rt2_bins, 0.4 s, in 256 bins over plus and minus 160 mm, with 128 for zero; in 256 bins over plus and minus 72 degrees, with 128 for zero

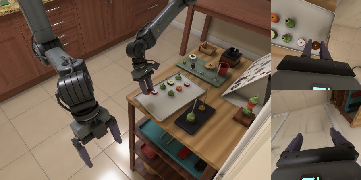R 456 -309 233, 34 0 -94, 0 100 0, 94. L 266 84 65, 42 0 -91, 2 -100 0, 28. Base. Camera 725 -443 760, -51 49 -71, 69 72 0

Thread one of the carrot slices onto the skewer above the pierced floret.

0 128 128 128 128 128 128 0 184 134 173 128 128 128 193 128 128 128
